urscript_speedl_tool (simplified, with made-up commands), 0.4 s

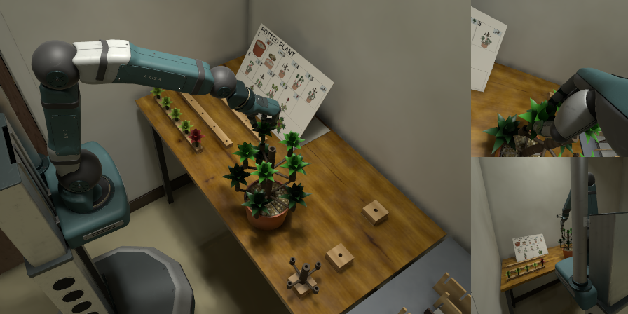R 78 874 831, 2 99 10, 99 -3 11, 12, tips 15 28 124, 15 64 125, 7 45 62. Base. Camera 1976, 0 77 64, 100 0 0

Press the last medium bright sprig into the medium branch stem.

speedl(in_tool([-0.002, -0.001, 0.021, 0.00, 0.00, 0.00]), a=5)
rq_move(254)
set_thumb([0.000, 0.000, 0.000])
set_index([0.000, 0.000, 0.000])
set_middle([0.000, 0.000, 0.000])
set_base([0.000, 0.000, 0.000])
